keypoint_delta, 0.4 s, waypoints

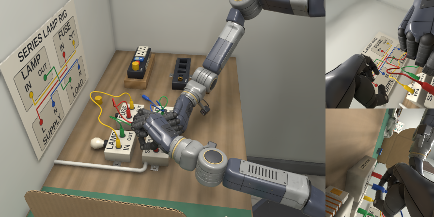R -27 624 650, -91 37 -20, 21 -1 -98, 2, tips 17 34 106, 18 56 108, 7 45 63, -10 43 56, -22 42 51. L -79 557 580, -80 52 31, 24 75 -62, 15, tips 17 -26 106, 18 -68 108, 6 -43 74, -10 -40 66, -21 -39 59. Base. Camera 698, -1 63 77, 100 1 0

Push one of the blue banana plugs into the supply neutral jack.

R501505500502500496500500505t502509496i502490494m500500500r500499500l501499501 L499500500502504497500498503t500500500m500500500r500500500l500500500 B500500500
